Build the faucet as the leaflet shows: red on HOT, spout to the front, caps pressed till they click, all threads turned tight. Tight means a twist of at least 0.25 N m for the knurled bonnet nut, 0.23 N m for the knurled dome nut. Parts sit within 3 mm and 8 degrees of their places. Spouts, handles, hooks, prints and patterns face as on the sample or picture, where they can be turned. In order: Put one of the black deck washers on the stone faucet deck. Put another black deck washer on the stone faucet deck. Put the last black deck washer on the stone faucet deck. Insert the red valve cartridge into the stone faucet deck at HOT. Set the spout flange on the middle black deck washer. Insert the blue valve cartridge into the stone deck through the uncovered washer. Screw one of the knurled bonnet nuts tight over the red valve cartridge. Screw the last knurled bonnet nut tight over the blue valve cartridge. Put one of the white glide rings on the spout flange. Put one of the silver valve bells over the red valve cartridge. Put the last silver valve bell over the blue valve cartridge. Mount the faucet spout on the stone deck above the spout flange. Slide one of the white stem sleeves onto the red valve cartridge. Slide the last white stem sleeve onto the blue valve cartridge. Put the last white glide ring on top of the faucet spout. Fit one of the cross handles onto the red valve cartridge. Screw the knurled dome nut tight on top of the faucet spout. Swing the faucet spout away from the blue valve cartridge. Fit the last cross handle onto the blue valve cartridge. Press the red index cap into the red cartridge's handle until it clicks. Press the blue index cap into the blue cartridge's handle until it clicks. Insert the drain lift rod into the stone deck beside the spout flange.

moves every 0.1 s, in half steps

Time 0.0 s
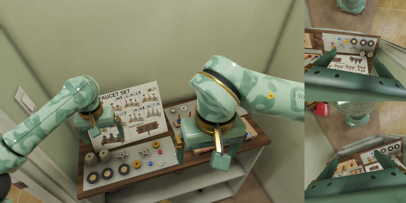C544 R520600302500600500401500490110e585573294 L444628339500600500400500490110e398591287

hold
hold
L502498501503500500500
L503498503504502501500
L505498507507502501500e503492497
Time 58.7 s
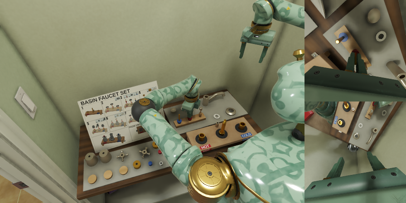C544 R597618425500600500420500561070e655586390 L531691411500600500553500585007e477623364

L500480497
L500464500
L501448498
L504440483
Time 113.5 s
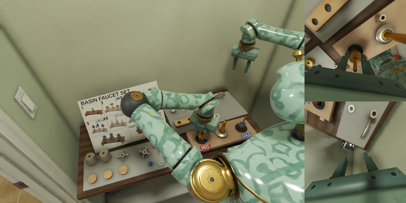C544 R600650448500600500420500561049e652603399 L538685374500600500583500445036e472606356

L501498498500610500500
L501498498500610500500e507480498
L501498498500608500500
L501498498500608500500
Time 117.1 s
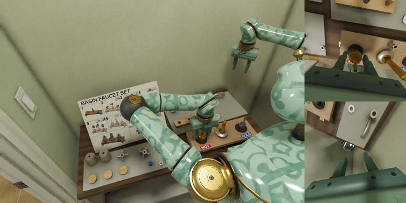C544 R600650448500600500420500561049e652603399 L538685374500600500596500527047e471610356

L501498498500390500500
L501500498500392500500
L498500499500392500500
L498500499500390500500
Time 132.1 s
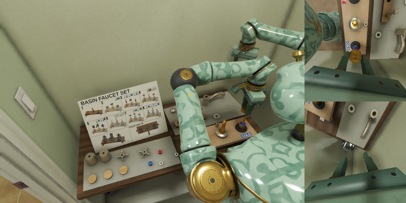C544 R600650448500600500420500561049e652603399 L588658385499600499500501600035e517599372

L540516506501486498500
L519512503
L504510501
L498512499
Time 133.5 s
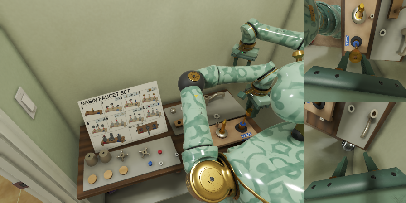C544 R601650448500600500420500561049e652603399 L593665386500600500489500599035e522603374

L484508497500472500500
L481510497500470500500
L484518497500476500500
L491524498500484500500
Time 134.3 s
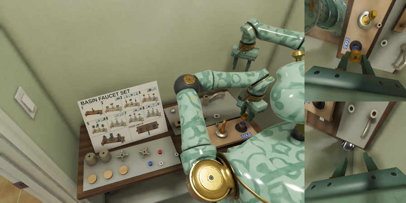C544 R600650448500600500420500561049e652603399 L589672386500600500468500595035e518608375

L503508500
L500508500
L498504499
L500500497500498500500
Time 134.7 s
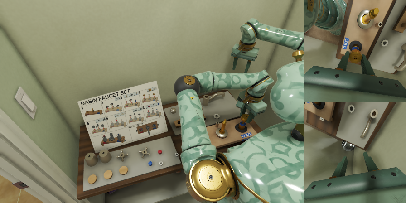C544 R600650448500600500420500561049e652603399 L590673386500600500468500595035e518609375

hold
hold
L500508500
L500518500
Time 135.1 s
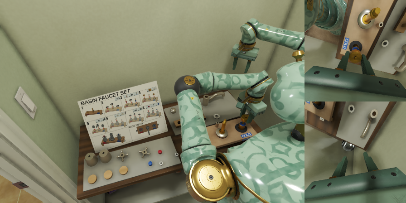C544 R600650448500600500420500561049e652603399 L590675386500600500467500595035e518609376

L501530498
L500536497
L500534497
L501528498
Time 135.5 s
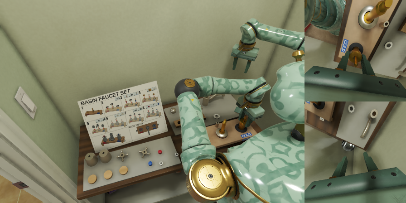C544 R600650448500600500420500561049e652603399 L590681386500600500467500595035e519614377

L501518498
L500510500
L498510499
hold
hold
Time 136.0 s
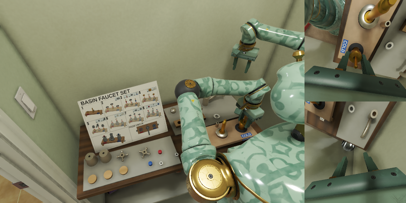C544 R600650448500600500420500561049e652603399 L590683386500600500467500595035e519615377

hold
L500510497500548500500
L500510497499594502500
L501510498499610502500
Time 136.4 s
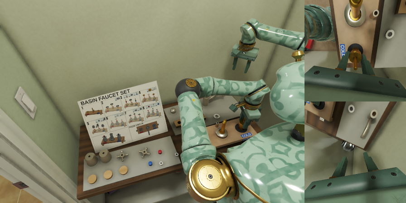C544 R600650448500600500420500561049e652604399 L589684386500600500510500599035e519613376

L501504496497612500500
L501502496498614499500
L501502496499612502500
L501502496499612502500
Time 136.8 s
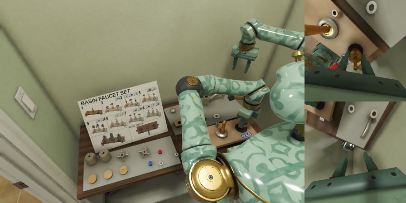C544 R600650448500600500420500561049e652603399 L589684386500600500581500559035e520610376

L503502497499614502500
L503502497499614502500
L503502497499612502500
L501502498499612502500
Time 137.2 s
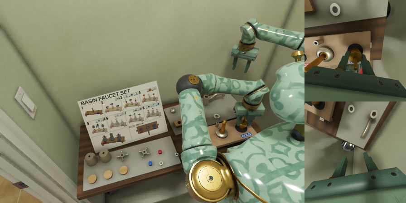C544 R600650448500600500420500561049e652603399 L589684386500600500598500480035e520608375

L501502498502614501500
L501502498502614501500
L501502498502612501500
L501502498502612501500
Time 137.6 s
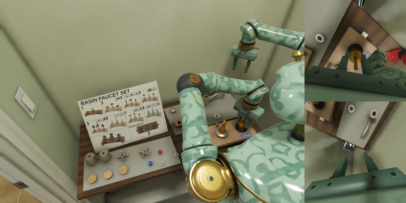C544 R600650448500600500420500561049e652603399 L589684386501600500559500420035e521606375

L503502500502612501500
L504502498502614501500
L504502498502614501500
L504502498502612501500
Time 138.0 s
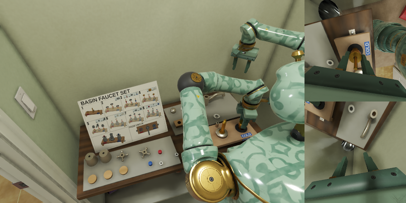C544 R600650448500600500420500561049e652603399 L589684386500600499470499405035e521605374

L504502498503612500500
L504502498503612500500
L504502498503612500500
L504502498501614498500
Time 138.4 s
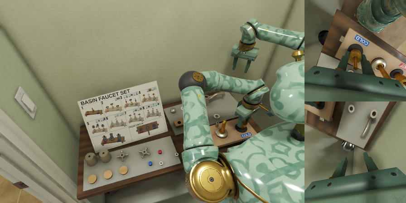C544 R600650448500600500420500561049e652603399 L589684386500600500409500458035e522604374

L504502498501614498500
L504502498501612498500
L505502497501612498500
L505502497501612498500
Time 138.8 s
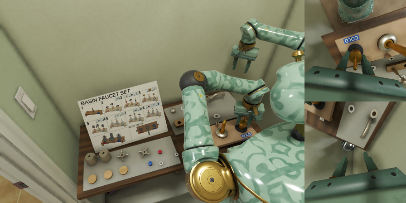C544 R600650448500600500420500561049e652603399 L589684386500600500405500530035e523603374

L504502495500604500500
L504502495500568500500
hold
L503502497
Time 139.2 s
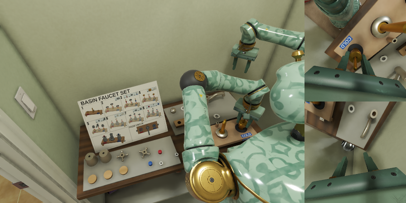C544 R600650448500600500420500561049e652603399 L589684386500600500430500572035e523602374

hold
L503502497498500499511
hold
hold
hold
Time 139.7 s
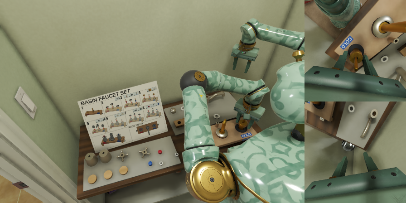C544 R601650448500600500420500561049e652603399 L590685386500600499431500572046e523603374

L500498500501494498500
L500498500500454500500
L501498498500412500500
L501500498500394500500
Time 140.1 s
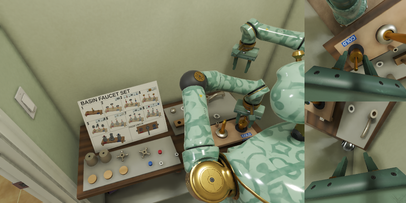C544 R600650448500600500420500561049e652603399 L590685386500600499416500554046e523603374

L498500499500392500500
L498498499500390500500
L500498497500390500500
L501498498500390500500
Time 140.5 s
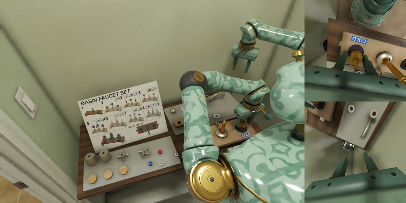C544 R600650448500600500420500561049e652603399 L590685386500600500406500466046e523604374

L500498500500390500500
L500500500500390500500
L498500499500388500500
L498500499500390500500
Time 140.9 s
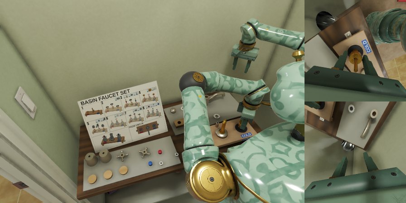C544 R600650448500600500420500561049e652603399 L590684386500600500461500408046e523604374

L500498497501390498500
L501498498500390500500
L500500500500390500500
L501500498500390500500
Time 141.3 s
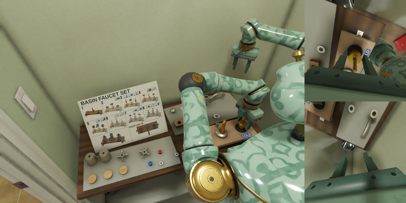C544 R600650448500600500420500561049e652603399 L590684386500600500542500409046e522606375

L500498497500390500500
L498498499500390500500
L498500499500390500500
L501500498500392500500
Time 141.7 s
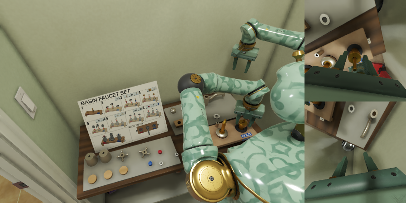C544 R600650448500600500420500561049e652603399 L589684386500600500595500469046e521607375

L501498498500390500500
L500498497500390500500
L498500499500390500500
L500500500500390500500e496520505
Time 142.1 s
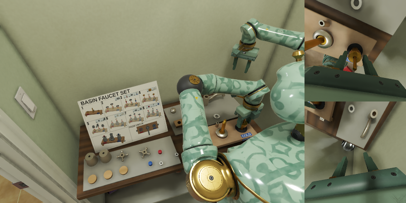C544 R600650448500600500420500561049e652603399 L590684386500600500592500539046e521609376

L500498500500390500500
L500498497500390500500
L500500497500390500500
L500500500500390500500
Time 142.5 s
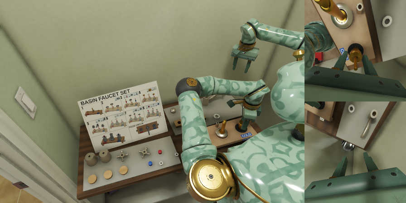C544 R600650448500600500420500561049e652603399 L590684386500600500524500597046e520613376

L498500499500396500500
L498498499500436500500
L500498497500478500500
L501500498
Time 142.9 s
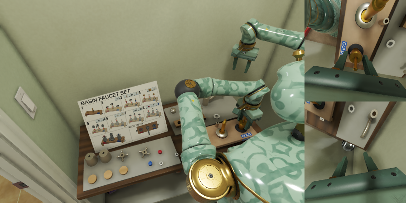C544 R600650448500600500420500561049e652603399 L589684386500600500475500597046e519615377

L501500498500500500476
hold
hold
hold
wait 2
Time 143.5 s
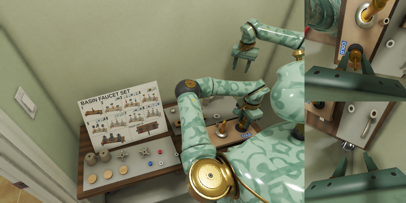C544 R600650449500600500420500561049e652603399 L589684386500600500474500597035e519615377

L501498496500548500500
L501498496500594500500
L501498496499610502500
L501498498499612502500
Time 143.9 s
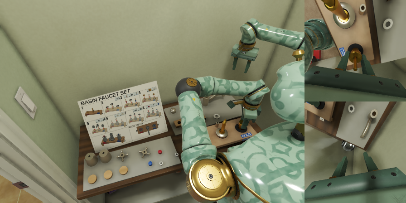C544 R600650448500600500420500561049e652603399 L589684386500600500528500596035e520612376

L501498498500612500500
L501498498500614500500
L501498498500612500500
L503498500500612500500
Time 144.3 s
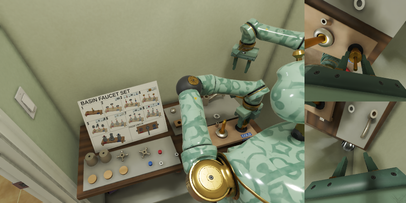C544 R600650448500600500420500561049e652603399 L589684385500600500594500535035e520610376

L503498500500612500500
L503498500500612500500
L503498500500612500500
L504498501502612501500
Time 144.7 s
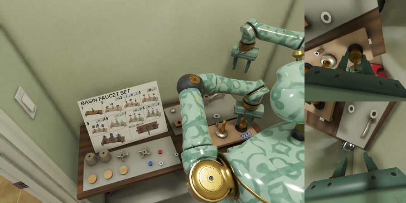C544 R600650448500600500420500561049e652603399 L589684385500600500593500463035e521607375

L506498500502614501500
L506498500502612501500
L506498500502612501500
L506498500502614501500
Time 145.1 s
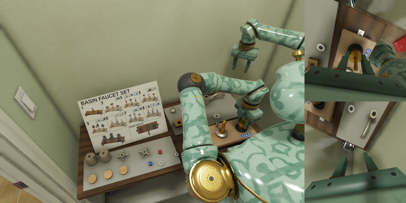C544 R600650448500600500420500561049e652603399 L589685386500600499526500403035e521606375

L507498498503614500500
L507498498501612498500
L507498498501612498500
L507498498501612498500
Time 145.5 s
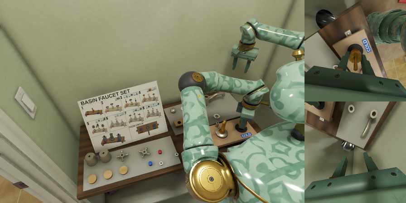C544 R600650449500600500420500561049e652603399 L589685386500600500455499411035e522604374

L507498495501612498500
L507498495501612498500
L507498495501612498500
L507498495501612498500
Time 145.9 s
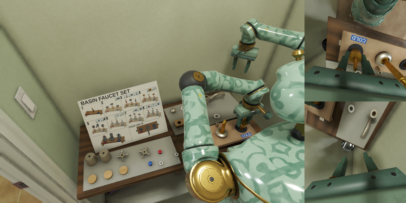C544 R600650449500600500420500561049e652603399 L589685386500600500404500474035e523603374

L505498494500612500500
L505498494500614500500
L504498495498612499500
L504498495500604500500
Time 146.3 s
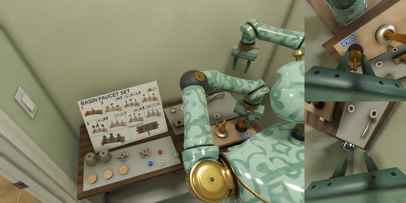C544 R600650449500600500420500561049e652603399 L589685386500600500416500554035e523603374

L504498495500566500500
hold
hold
hold
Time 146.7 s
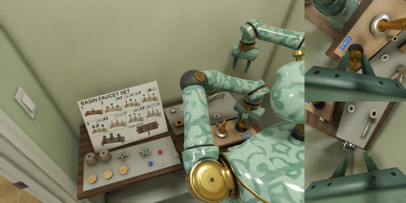C544 R600650449500600500420500561049e652603399 L589685386500600500435500576035e523602374

L504498495500500500511
hold
L500498497500500500500
hold
